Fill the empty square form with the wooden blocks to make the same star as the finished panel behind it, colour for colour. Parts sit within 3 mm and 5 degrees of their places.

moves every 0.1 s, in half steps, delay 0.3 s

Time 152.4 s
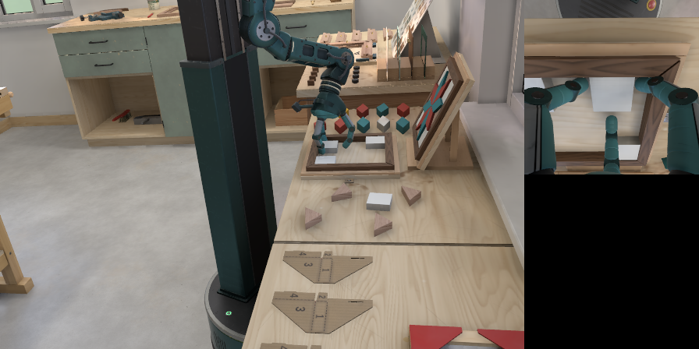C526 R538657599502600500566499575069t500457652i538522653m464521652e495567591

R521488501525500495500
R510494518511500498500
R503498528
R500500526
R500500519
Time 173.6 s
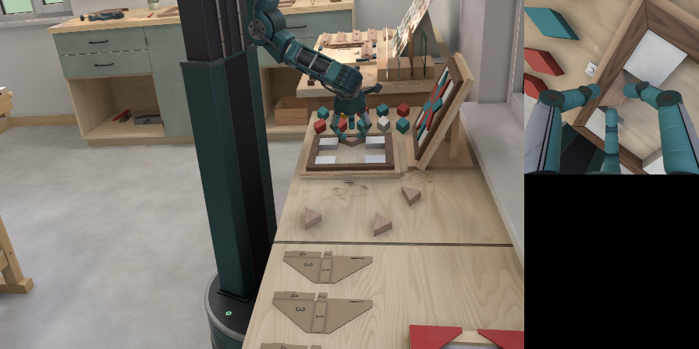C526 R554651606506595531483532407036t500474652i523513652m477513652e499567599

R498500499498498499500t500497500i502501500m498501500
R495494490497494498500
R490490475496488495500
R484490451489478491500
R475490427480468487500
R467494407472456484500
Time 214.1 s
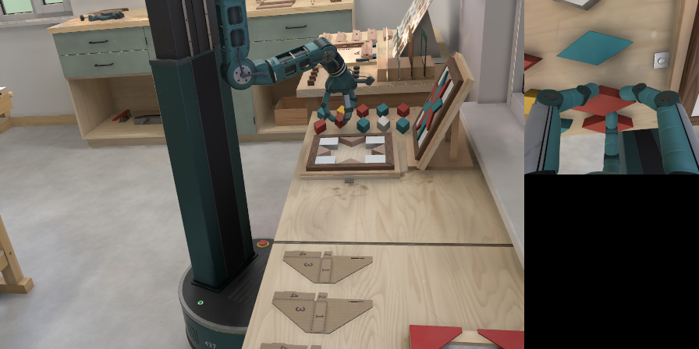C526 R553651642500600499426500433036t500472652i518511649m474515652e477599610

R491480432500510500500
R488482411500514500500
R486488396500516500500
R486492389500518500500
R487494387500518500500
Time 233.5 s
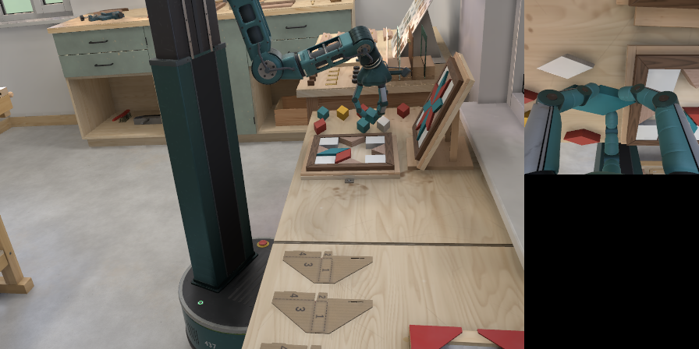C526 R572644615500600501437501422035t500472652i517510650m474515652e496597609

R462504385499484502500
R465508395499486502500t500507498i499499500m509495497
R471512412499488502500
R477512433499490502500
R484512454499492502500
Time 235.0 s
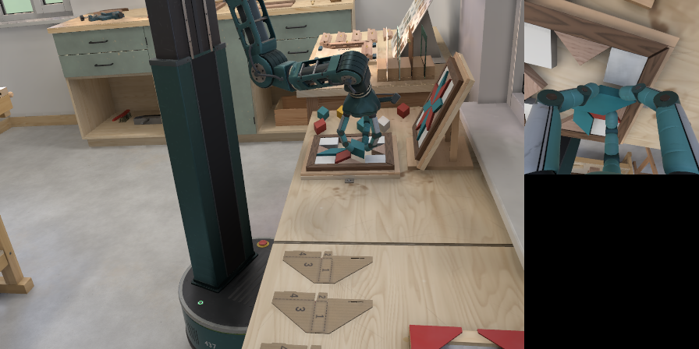C526 R556648571500600499457499410036t500472652i518510650m474515653e498596597

R496506502
R496504500502500501500t500506498m509496497
R497506498506500502500i501500500m508496497
R499508497506500502500
R501510498506500502500t500505498m508496497
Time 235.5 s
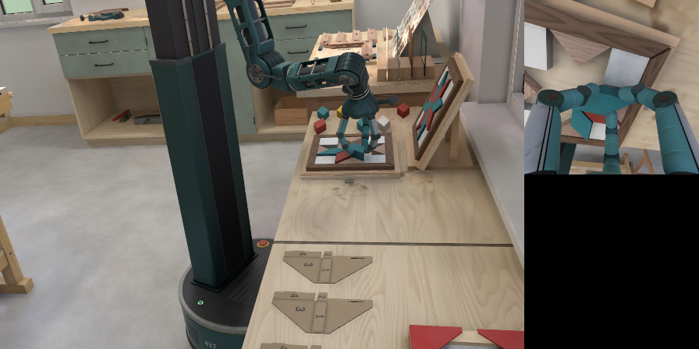C526 R556650571500600496457496410035t500472652i517510650m474515652e497596599

R501512498506500502500
R500512496
R500508496t500507498i499499500m509496497
hold
hold
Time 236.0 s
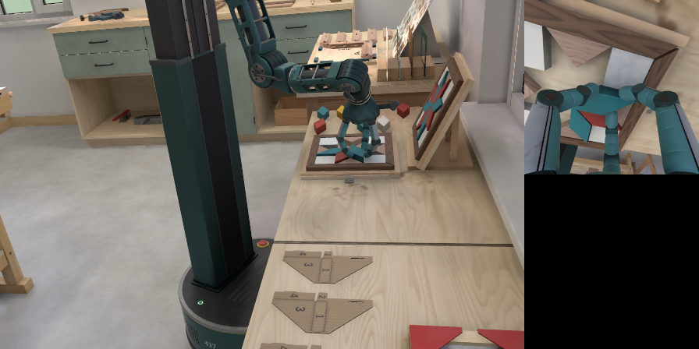C526 R556653571499600501457501410036t500472652i518510650m474515652e499596597

hold
Rt500504499m505498499
Rt500500499m501500500
Rt500499500i501501500m499500500
Rt500498500i502501500m499501500
Rt500498500i503502500m498501499
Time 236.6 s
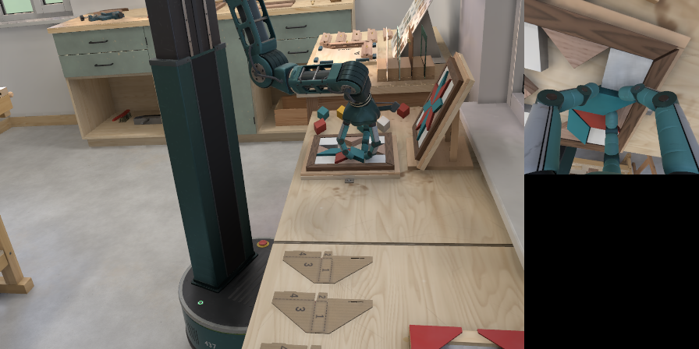C526 R556653570499600501457500410036t500471652i517510650m474515653e499596597

Rt500497500i503502500m498501499
Rt500496500i509505501m496502500
Rt500496500i510506502m498501500
hold
Ri505503501
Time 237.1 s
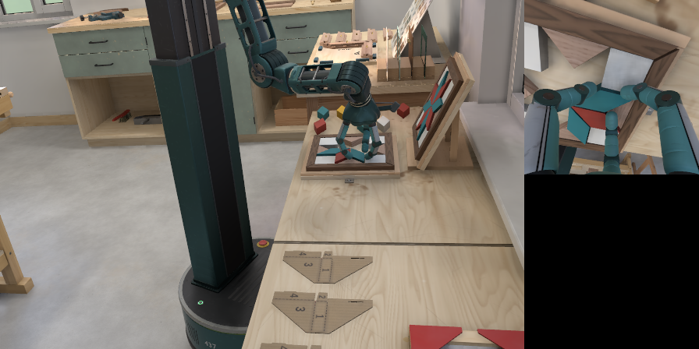C526 R556653570499600501457500410044t500467652i521512650m471517652e499596597

R500494500
R500484500
R502480504
R507482514500502500500
R519486533500506500500
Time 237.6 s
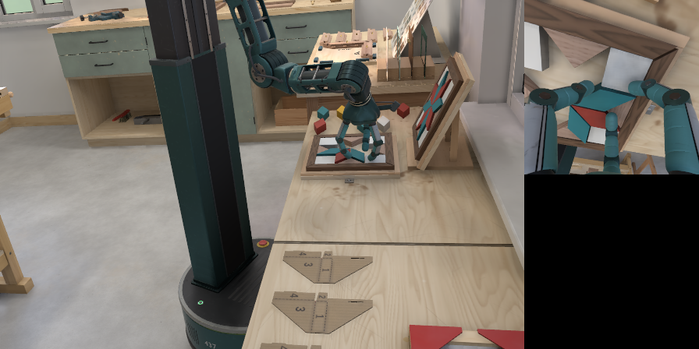C526 R556652570499600501457500410053t500465652i530517652m470517652e499596597

R533486557500508500500
R545488579500510500500
R554492597498512499500
R560494607499514497500
R560496610501516498500
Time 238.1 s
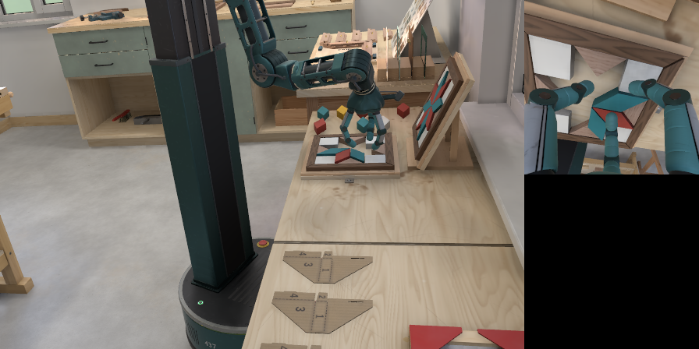C526 R563648582499600501452500412053t500464652i530517652m470517652e499596601

R561498608501516498500
R562500606501514498500
R561502608501514498500
R563502609501516498500
R561504608501516498500
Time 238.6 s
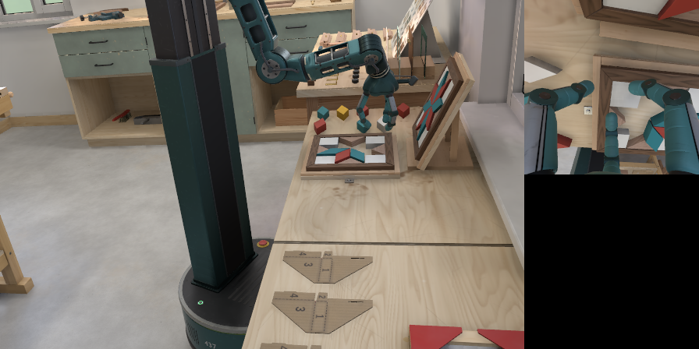C526 R579647612499600500441499420053t500464652i530517652m470517652e504595608

R562506606499514497500
R562508606499514497500
R562510606501516498500
R558512599501514498500
R549514583501512498500
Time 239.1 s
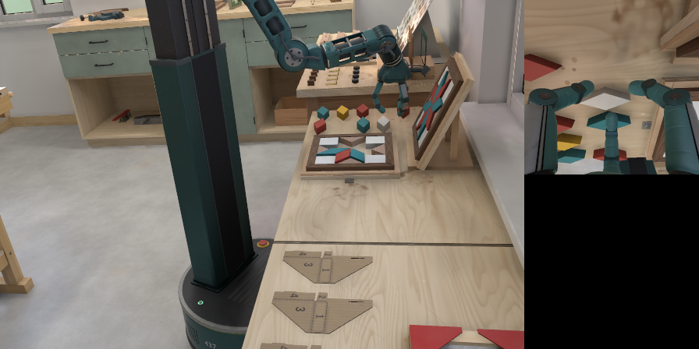C526 R596648641499600500430499429053t500464652i530517652m470517652e519590618

R535514560499508497500
R525514539498506499500
R513512520
hold
R501502498501500498500
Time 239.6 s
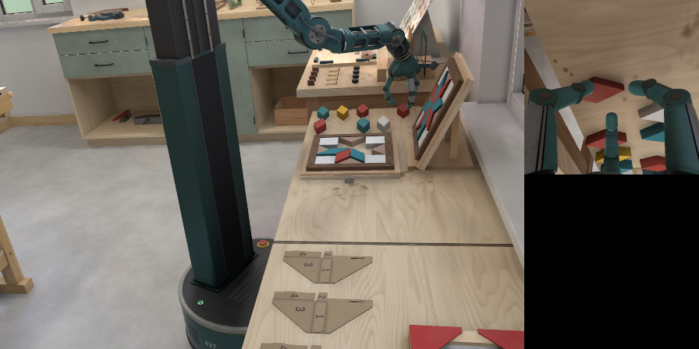C526 R608652662499600499423499436053t500464652i530517652m470517652e534578630

R501500498
hold
R500506500
R500516500
R501522498
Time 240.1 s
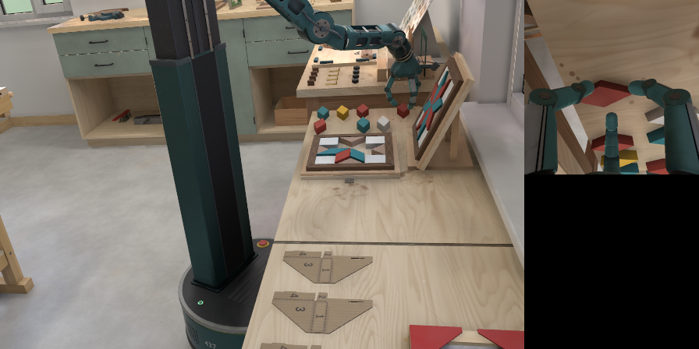C526 R608653663500600499423500436053t500464652i530517652m470517652e535577631

R501522498
R501516498
hold
hold
hold
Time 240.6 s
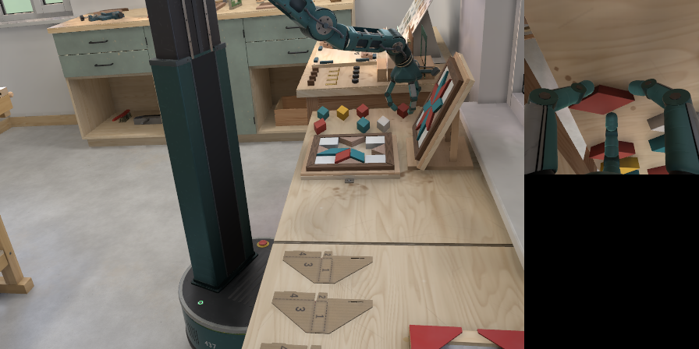C526 R608658662500600499423500436053t500464652i530517652m470517652e537575631

Rt500505500i497498500m504498500
hold
Rt500505500
Rt500505500i497498500m504498500
Ri497498500
Rt500499500i497498501m499500500
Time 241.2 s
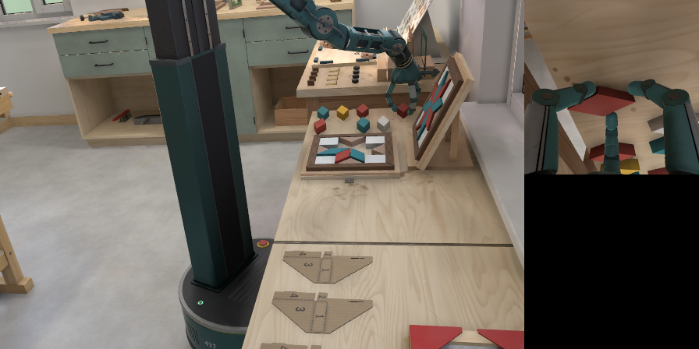C526 R608658662500600499423500436046t500469652i528516652m473516652e537575631

R500500500502500501500t500503499i498499500m504498499
Rt500507498i495497498m508495497
R500500500t500508497i494497497m509495497
Rt500508498i494497498m509495497
Rm509495497
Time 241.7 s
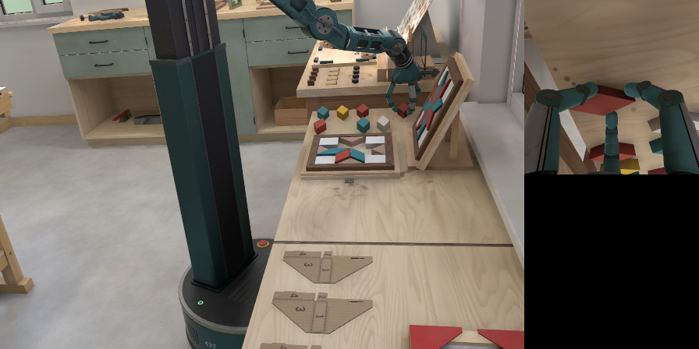C526 R608658662500600500423500436042t500470653i524514652m474515652e537575631

hold
hold
R500496500
R500484500e498486499
R500468500t500506498i501501500m508496498e498470499
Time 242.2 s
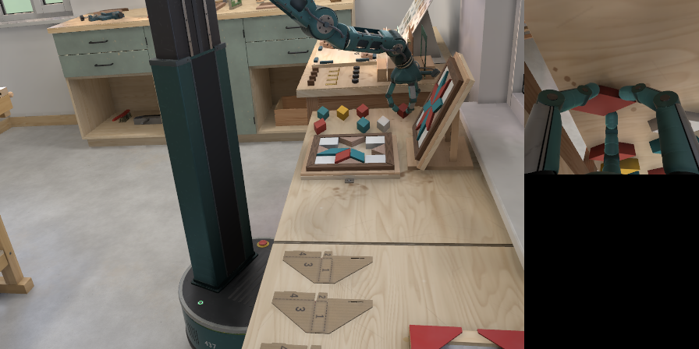C526 R608658662500600500423500436035t500472653i518510650m474515652e537575631

R500454500e494466498
R498452499m508496498e492470497
R498458499t500505498i501501500e494466498
R500464500e500462500
R500466500m508496497e500462500
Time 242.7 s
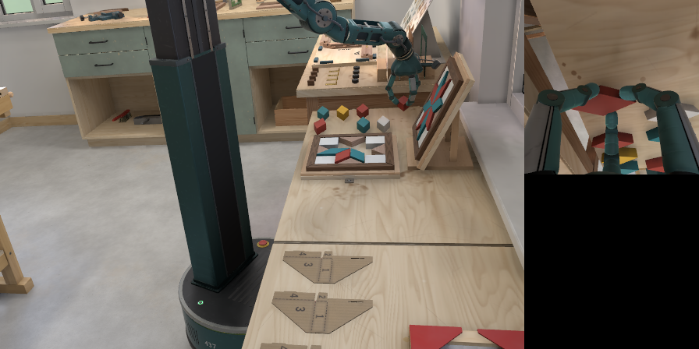C526 R608649662500600500423500436036t500472653i519511650m474515653e536569631

R500462500t500507498i499500500m509495497e500462500
R500462500m510495497e500460500
R500468500m510495497e503458502
R500480500i499499500m510495497e508460503
Rm509496497e503478502
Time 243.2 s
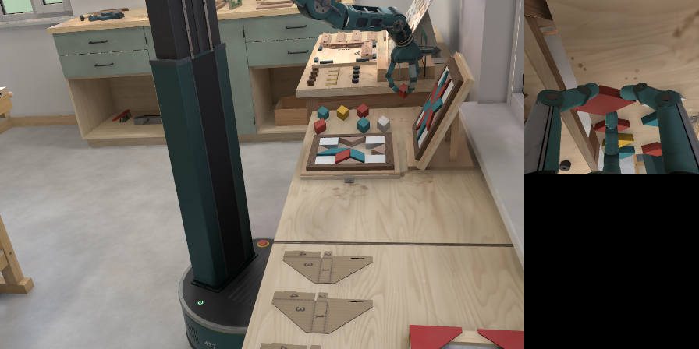C526 R608639662500600500423500436036t500472653i519511650m474515652e536558631

Rm509496497
Rt500506498i501501500m508496497
Rm507497497
Ri502501501m507497498
R497496493500498500500
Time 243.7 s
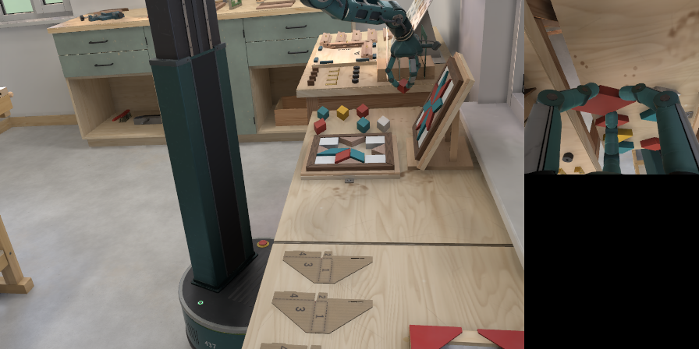C526 R608636663500600500423500436036t500472653i518511650m474515653e537553631

R492492483500494500500t500507498i499500500m509496497
R480490464500484500500m510495496
R470492440500474500500m509496497
R459496416500466500500t500506498m509496497
R449502398500458500500m508496498
R443506390500454500500i501500500m508497498
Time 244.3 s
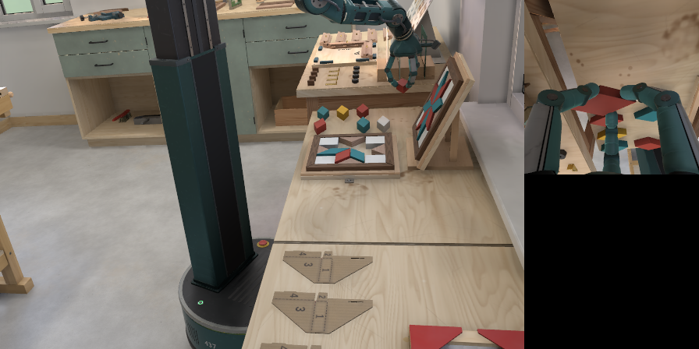C526 R605635657500600500429500430036t500472653i519511650m474515652e530560625

R444510388500454500500m508497497
R445512389499454502500t500505498i501501500m508497497
R444516388499452502500m508497497
R444518388499452502500t500506498m508496497
R445518389499452502500t500507498i499499500m509496497
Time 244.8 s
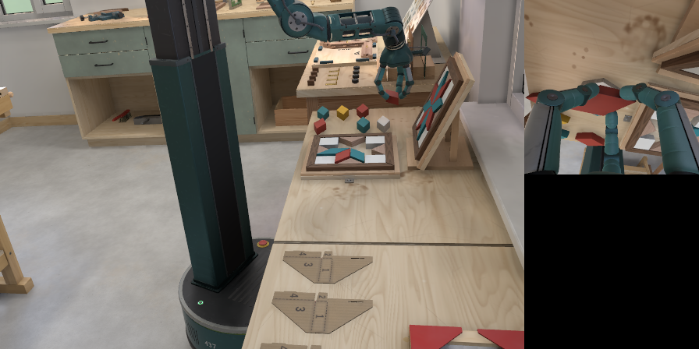C526 R591636629501600500462501408037t500472653i519511650m474515652e518569611

R445522386498454503500m510496497
R445524386498454503500m510496497
R450524397499458502500m510496497
R458524414499464502500
R467524436498472503500m509496497
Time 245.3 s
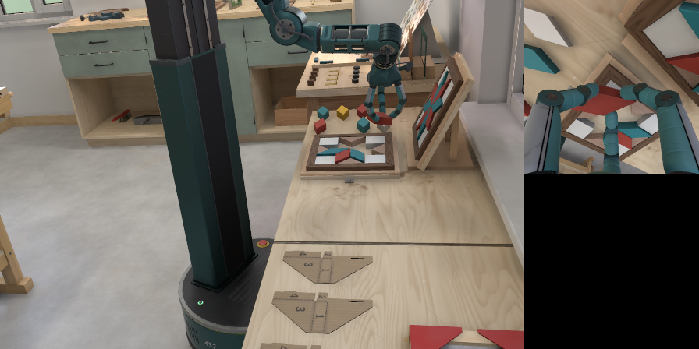C526 R575641598500600501506501400036t500472653i519511650m474515652e515569599

R480522457498482503500
R489516476497490501500m509496498
R497506491m509496498
Rm509496497
R500500500499500502500t500506498i501501500m508497497
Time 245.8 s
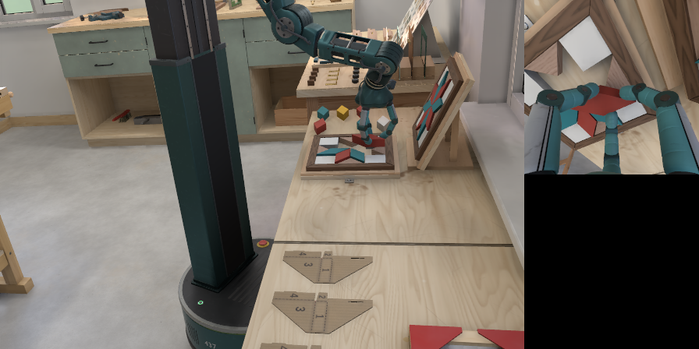C526 R566647580500600501532501405036t500472653i518511650m474515652e517566592

Rm508497497
Rt500505498i502501500m507497497
R500500500498500499500t500506498m508497497
R498502499498500496500t500507498i499499500m509496497
R497506501496500495500m510496497
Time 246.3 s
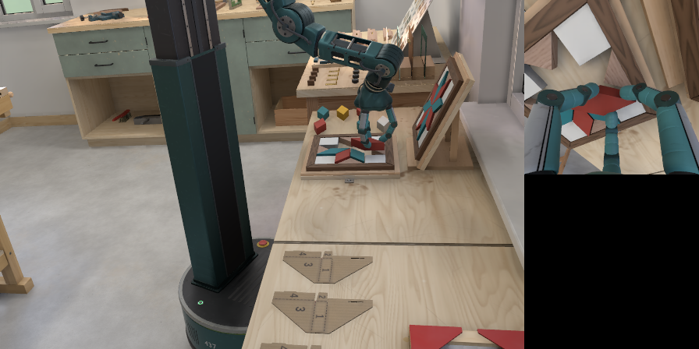C526 R566648580499600500533500406037t500472653i519511650m474515652e518566592

R498508499496500495500m510496497
R498510499498500496500m510496497
R495506497m509496497
R495504497m509496498
R499506497502500504500m509497498
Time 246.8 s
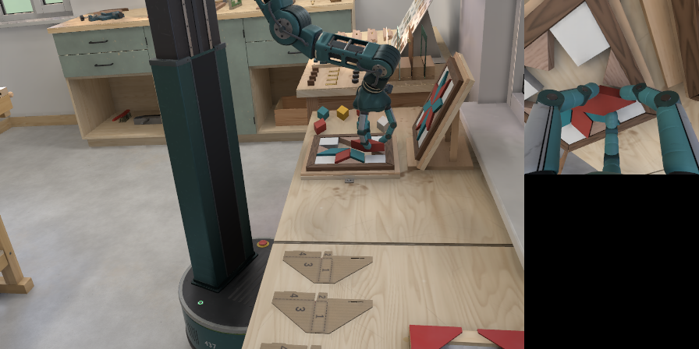C526 R565649579503600497533497406036t500472653i519511650m474515652e515568593

R502510497504500505500t500506498i501500500m508497497
R503510499504500505500i501501500m508497497
R503510499502500504500t500505498i502501500m507497497
R504510498501500503500m508497497
R502506497t500506498i499500500m509496497
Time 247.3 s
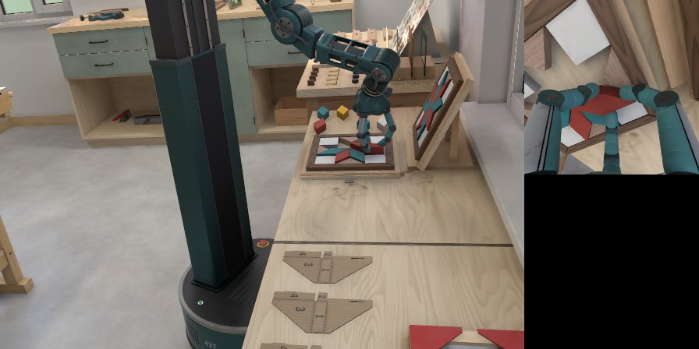C526 R565651579501600499533499406036t500472653i519511650m474515652e518566591

R501502498t500507498m510496497
Ri498499499m510496497
Rm510496497
Rm510496497
Rt500504499m505498499
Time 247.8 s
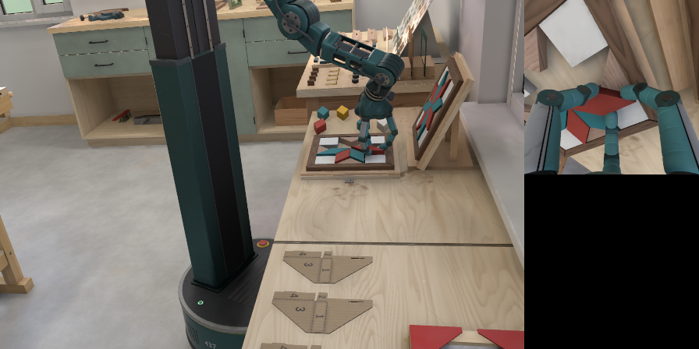C526 R566653578499600500533500406036t500472653i518510649m475515652e521564590

Rt500501500i501500501m500500501
Rt500499500i502501501m499500500
Rt500498500i502501501m499501500
Rt500498499i503502500m499501499
Rt500497499i503502500m498501499
Rt500495500i508504501m496502500
Ri508505502m497501500
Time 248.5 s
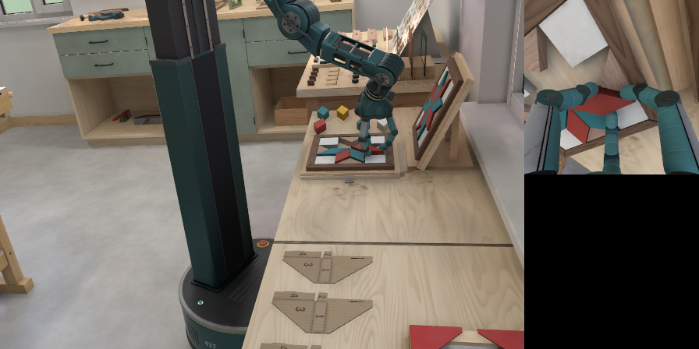C526 R565653578499600500533500406040t500469653i520511650m473516653e521564590

Ri507504502
hold
R500496500i503501501
R500486500
R498482506500498500500
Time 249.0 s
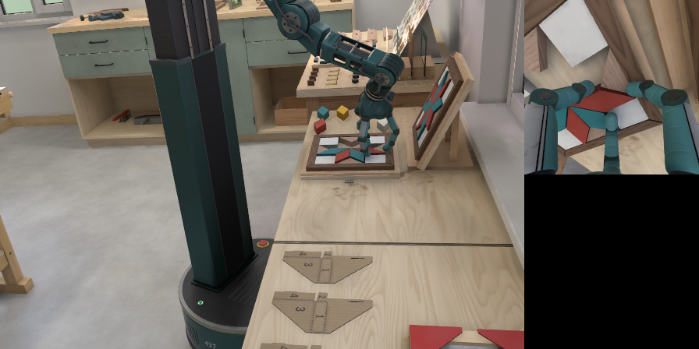C526 R565653578499600500533500406052t500465653i528516652m470518652e521564590

R496486517500496500500
R491492537500490500500
R486496562500480500500
R479500584500474500500
R476502601500470500500
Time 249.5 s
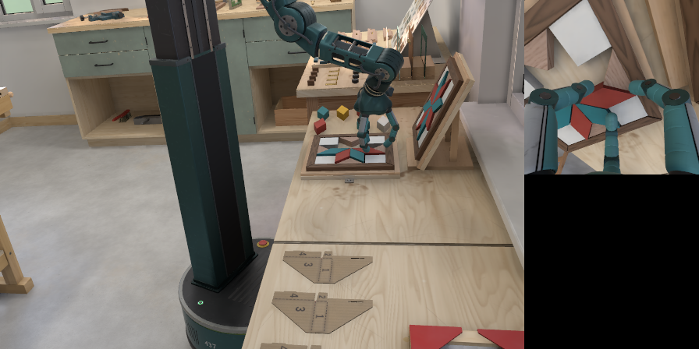C526 R565650581499600500535500406054t500464653i530517653m470518652e517567594

R474502611501466498500
R473500613503464499500
R471500612502466501500
R473500613502466501500
R474500611503466499500
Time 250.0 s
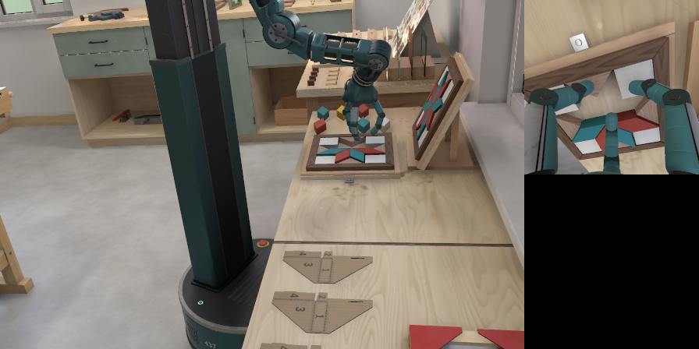C526 R559650607500600499560500420054t500464653i530517653m470518652e507573607

R474500611503466499500
R473500613501466498500
R473498613501466498500
R473498613502464501500
R475500613502464501500
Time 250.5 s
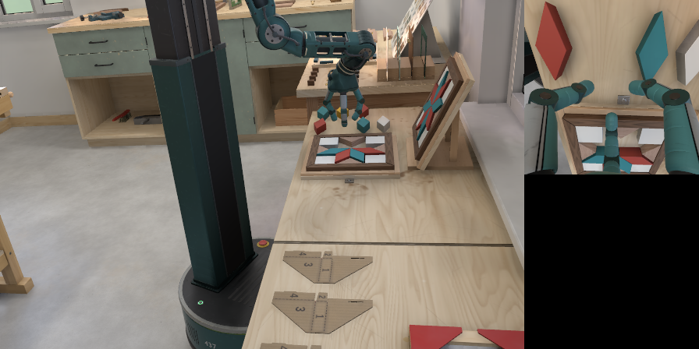C526 R551650638500600500582500443054t500464653i530517653m470518652e504574617

R477504602502468501500
R480508587502474501500
R487510565502482501500
R492512542502488501500
R495510523503492499500
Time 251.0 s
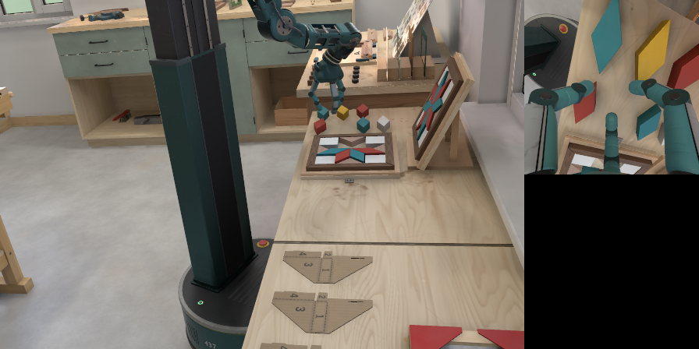C526 R544650667500600499596500472054t500464653i530517653m470518652e509570631

R497504508
hold
hold
R500500500
R500502500
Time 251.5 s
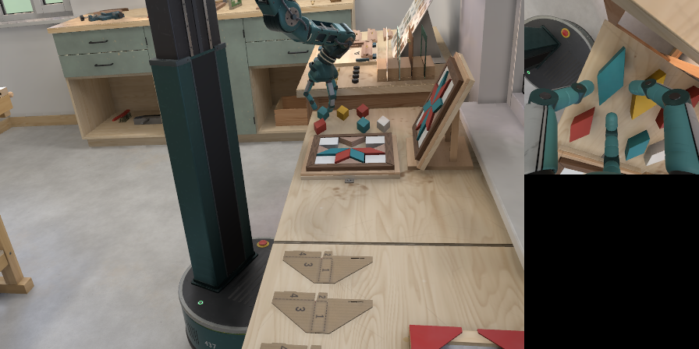C526 R542653676500600500598500481054t500464653i530517653m470518652e512568635

R500510500
R499520497
R499524497
R498520499
R500510500
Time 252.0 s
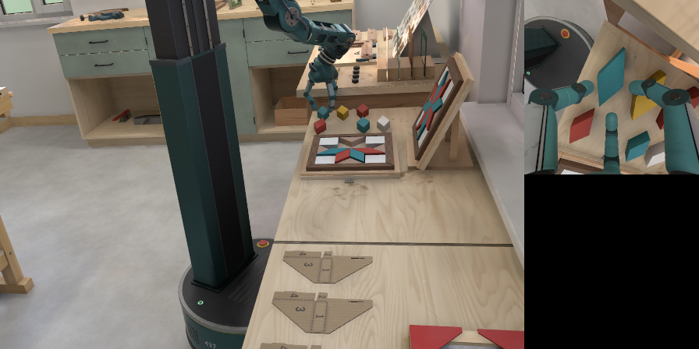C526 R542654676500600500598500481054t500464653i530517653m470518652e513567636

hold
hold
hold
Rt500506500i496497500m504498500
hold
Rt500506500i495497500m504498500
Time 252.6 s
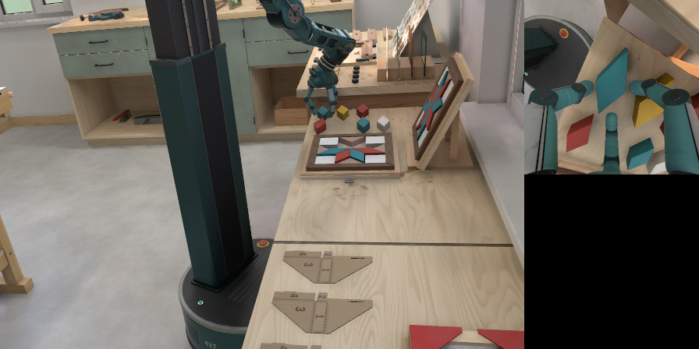C526 R542658675500600500598500480054t500464653i530517653m470518652e514566637

Rt500504500i496498500m504498500
Rt500503499i497498499m502499499
Rt500506498i493496497m505497498
Rt500507497i491495496m507496497
hold
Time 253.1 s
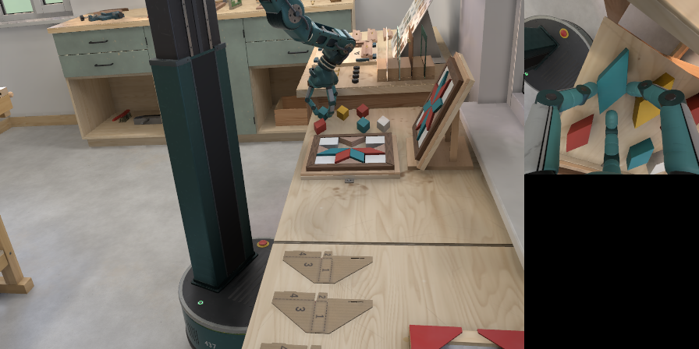C526 R542658675500600500598500480043t500470653i526515653m475515652e514566637

R500494500t500508498i491495497
R500482500m502499500
R498472499
R498464499
R503466495500498500500
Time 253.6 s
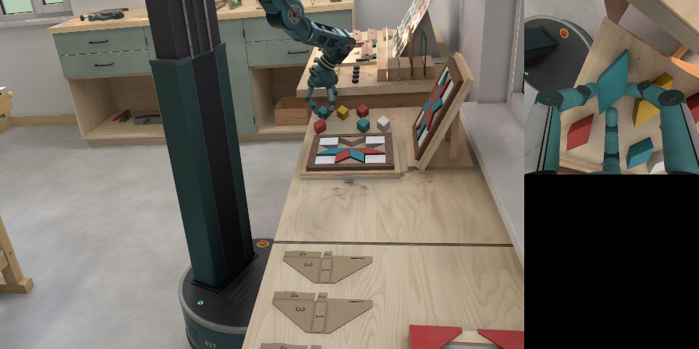C526 R542656675500600500598500480036t500471653i525515652m481511649e513567636

R514476490501494498500
R522482476504484493500
R533480459510472485500t500507497i492496497
R539482439512460477500t500506498i493496498m499500500
R539490421511448469500
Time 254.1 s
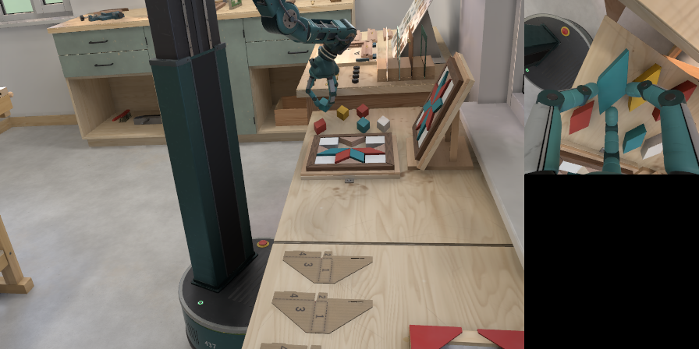C526 R545648673503600502599498486036t500472653i525515652m482511650e510570633

R537492409504442467500t500507498i492495498
R533492405499438468500i491495497m501500500
R529492400491436477500
R528492397481434488500
R528492397477434499500
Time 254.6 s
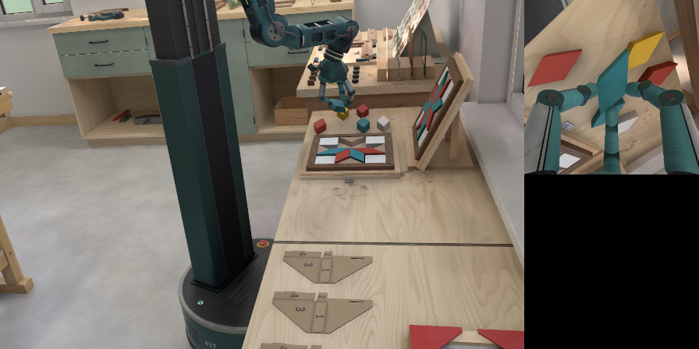C526 R556645652524596517590472533036t500472653i526515653m481511650e499575620

R527490399474436512500
R528488401471440519500t500506498i492496497m499500500
R525486405472442525500
R524490404476440527500
R523500398482436524500
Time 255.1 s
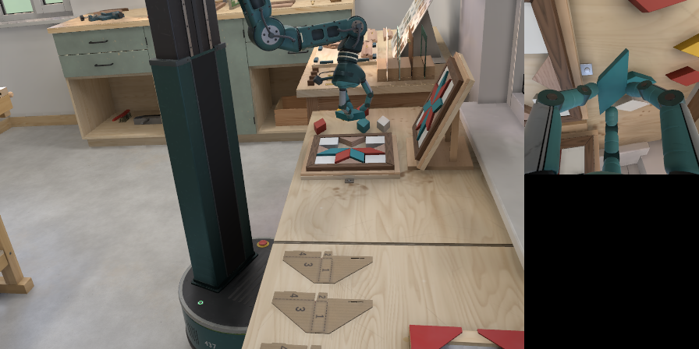C526 R562642623511599510555485582036t500472653i526515652m481511650e502575617

R517512404489440514500
R510524418497450501500t500507498i491495497m501499500
R503528440503462492500
R502526461504474491500
R501518479503486492500
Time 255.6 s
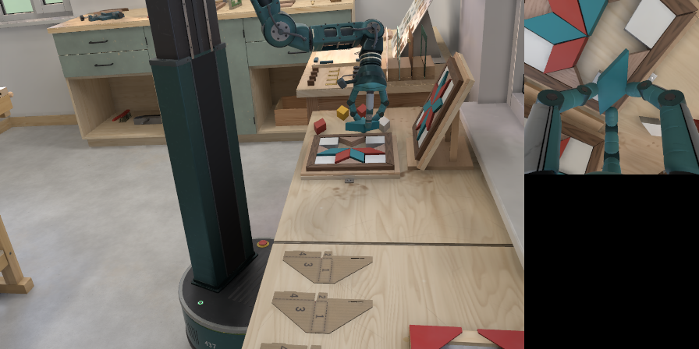C526 R566643598493600498505502600037t500472653i526515652m481511650e506573613

Ri492496498
R503502499t500506498i493496498m499501500
hold
Rt500505498m498501500
R500502500i494497497
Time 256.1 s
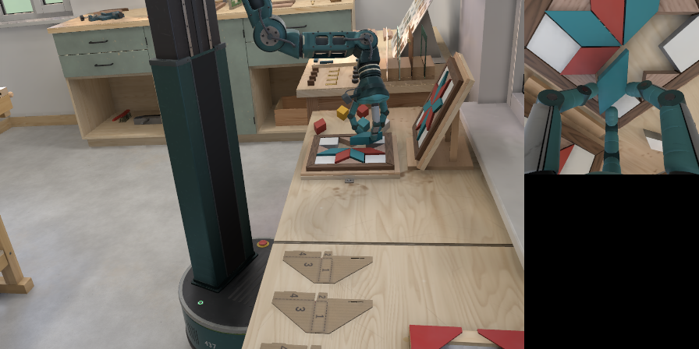C526 R566647592498600500493500600036t500472653i526515653m481511650e502575611

R504502498501502498500t500506498i493496497
R504502498t500507498i491495497m502499500
R501502498500502496500
R498506499500502493500
R498510499501500491500m501499499
R498508499i491496497
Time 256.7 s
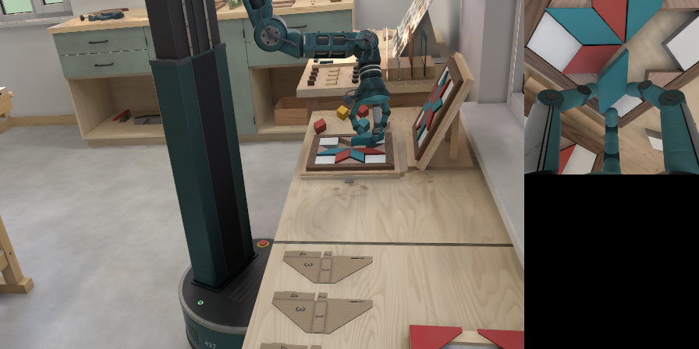C526 R567648592499600500494500600037t500472653i526515652m480511650e502575611

R497504498501500498500
R499504497
R501508498500500504500
R503510499497500508500
R503510499497500508500
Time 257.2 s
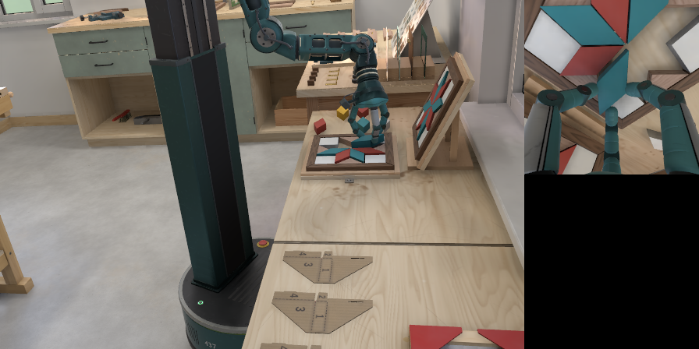C526 R567650591504600501494499600036t500471653i525515652m482511649e499575611

R502510501500500504500
R502512501501500503500
R502510501
hold
hold
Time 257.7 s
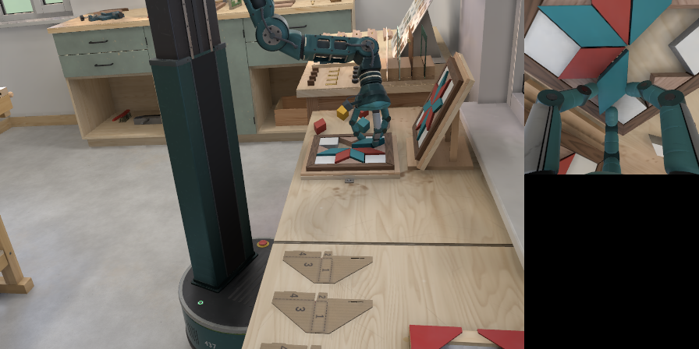C526 R567653591499600500494500600036t500471653i525515652m482511649e504574611

Rt500506498i493497498
Rt500502499i498499499
Rt500499500i501500500
Rt500499500i501501500m499501500
Rt500498500i501501500m498501500
Rt500497500i502501500m497502500
Rt500494500i504503500m493504501
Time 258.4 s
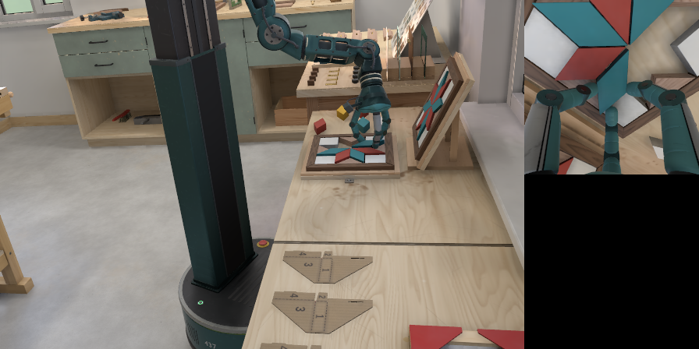C526 R567653591499600500494500600038t500470653i527516653m482511649e505574611

Ri503502500m492505502
Rt500496500m492505503
hold
R500498500t500500499m497502501
R500490500t500501500
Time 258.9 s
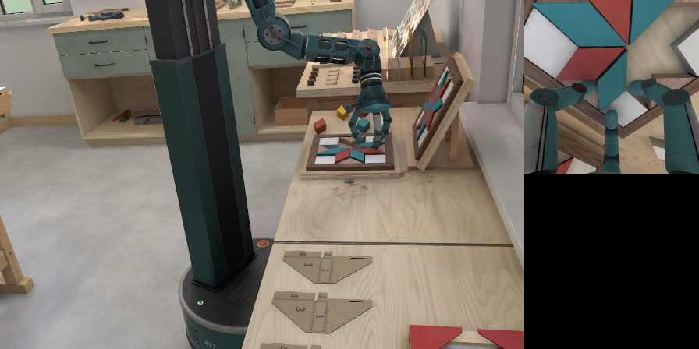C526 R567653591499600500494500600051t500464653i531518653m473515651e505574611

R499480502m498501500
R501480510500494500500
R503482525500486500500
R502484553500472500500
R503486580500460500500
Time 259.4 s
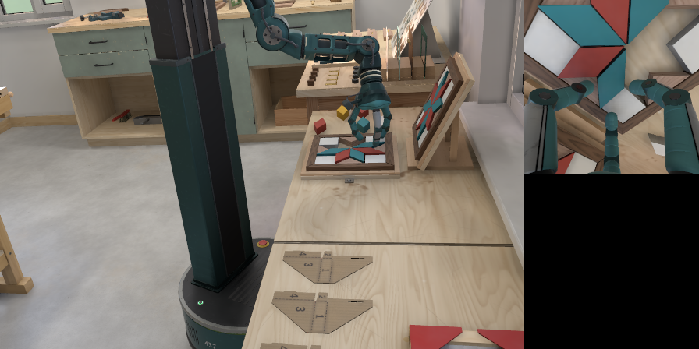C526 R567650592499600500492500600054t500465653i531518653m470518652e503574611

R507490604501448498500
R507494619503438499500
R507498626502434501500
R506500627503434499500
R506502627503436499500
